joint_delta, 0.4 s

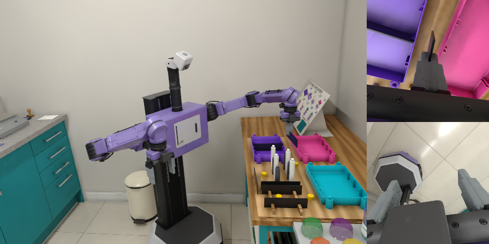R joints 153 82 52 111 -17 -143 86, 399 -400 978, 0 0 -100, 0 -100 0, 94. L joints 108 59 87 83 -34 -131 29, 542 367 942, 0 0 -100, 69 73 0, 2. Torso joints 596. Base. Camera 1221 -959 1550, -72 61 -33, 67 74 -9

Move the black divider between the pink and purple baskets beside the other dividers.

R499500500500499501499500 L541479492466555443530498
